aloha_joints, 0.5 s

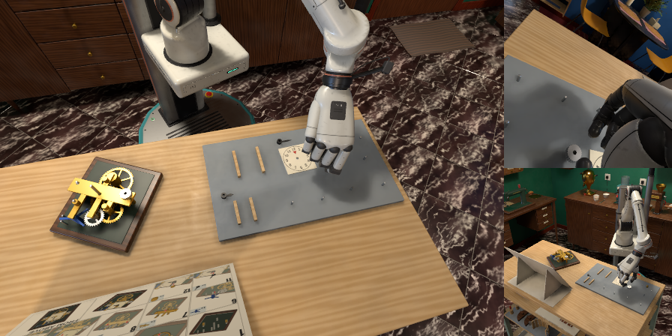R joints -18 20 104 -60 50 73, 674 101 43, 0 0 -100, 80 -60 0, 18, tips 24 39 154, 24 95 156, 9 62 105, -14 57 94, -30 56 85. Torso joints 391. Base. Camera 870 -300 661, -38 30 -87, 55 83 5
[-0.319, 0.346, 1.816, -1.040, 0.873, 1.280, 0.13, 0.024, 0.039, 0.154, 0.024, 0.095, 0.156, 0.009, 0.062, 0.105, -0.014, 0.057, 0.094, -0.030, 0.056, 0.085, 0.391, 0.000, 0.000, 0.000]

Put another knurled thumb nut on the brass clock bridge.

[-0.325, 0.365, 1.812, -1.050, 0.865, 1.304, 0.13, 0.024, 0.039, 0.154, 0.024, 0.095, 0.156, 0.009, 0.062, 0.105, -0.014, 0.057, 0.094, -0.030, 0.056, 0.085, 0.391, 0.000, 0.000, 0.000]
